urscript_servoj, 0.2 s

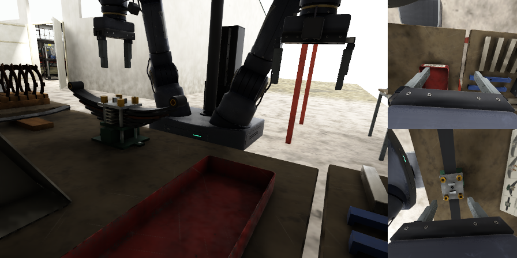R joints -51 22 -31 90 -8 79 115, 420 -94 241, 0 0 -100, 100 -2 0, 75. L joints 11 4 -10 88 -18 81 -19, 376 424 232, 0 0 -100, 0 100 0, 110. Torso joints 443. Base. Camera 914 484 258, -82 -49 -28, -53 85 5
servoj([-0.8933, 0.3757, -0.5332, 1.5635, -0.1364, 1.3858, 2.0019]) # right
rq_move(81) # right
servoj([0.1976, 0.0769, -0.1778, 1.5395, -0.3133, 1.4057, -0.3403]) # left
rq_move(0) # left
set_torso([0.443])
set_base([0.000, 0.000, 0.0000])

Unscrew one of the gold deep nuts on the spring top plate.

servoj([-0.9056, 0.3724, -0.5568, 1.5803, -0.1323, 1.3736, 2.1134]) # right
servoj([0.1961, 0.0765, -0.1770, 1.5411, -0.3160, 1.4031, -0.3376]) # left
